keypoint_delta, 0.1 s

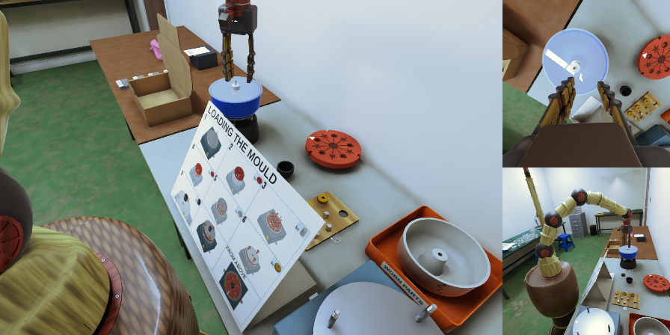R -32 359 784, 0 100 0, 95 0 -32, 50. Base. Camera 613, 1 69 73, 100 -1 0

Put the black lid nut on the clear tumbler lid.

R519505451497501479504501520 B500500500
